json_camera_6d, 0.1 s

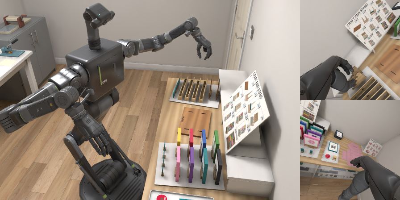R -208 174 1096, 1 82 57, 84 30 -46, 96, tips 15 -12 123, 21 106 124, 4 106 125, -13 107 122, -28 104 102. L 339 -275 1774, 0 82 57, -88 -26 39, 20, tips 15 -29 124, 24 -64 125, 6 -64 125, -10 -40 67, -22 -39 60. Base. Camera 1128, -1 -82 -57
{"right": {"position": [-0.208, 0.174, 1.096], "rotation": [0.549, -0.482, 0.683, 0.836, 0.304, -0.457], "gripper": 0.096, "thumb": [0.015, -0.012, 0.123], "index": [0.021, 0.106, 0.124], "middle": [0.004, 0.106, 0.125], "ring": [-0.013, 0.107, 0.122], "little": [-0.028, 0.104, 0.102]}, "left": {"position": [0.339, -0.275, 1.774], "rotation": [-0.466, 0.504, -0.728, -0.885, -0.261, 0.386], "gripper": 0.020, "thumb": [0.015, -0.029, 0.124], "index": [0.024, -0.064, 0.125], "middle": [0.006, -0.064, 0.125], "ring": [-0.010, -0.040, 0.067], "little": [-0.022, -0.039, 0.060]}, "base": [0.000, 0.000, 0.000]}

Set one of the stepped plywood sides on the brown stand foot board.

{"right": {"position": [-0.209, 0.174, 1.096], "rotation": [0.549, -0.482, 0.683, 0.836, 0.304, -0.457], "gripper": 0.096, "thumb": [0.015, -0.012, 0.123], "index": [0.021, 0.106, 0.124], "middle": [0.004, 0.106, 0.125], "ring": [-0.013, 0.107, 0.122], "little": [-0.028, 0.104, 0.102]}, "left": {"position": [0.375, -0.234, 1.816], "rotation": [-0.402, 0.527, -0.749, -0.915, -0.221, 0.336], "gripper": 0.020, "thumb": [0.015, -0.029, 0.125], "index": [0.024, -0.064, 0.125], "middle": [0.006, -0.065, 0.125], "ring": [-0.010, -0.040, 0.067], "little": [-0.021, -0.038, 0.059]}, "base": [0.000, 0.000, 0.000]}
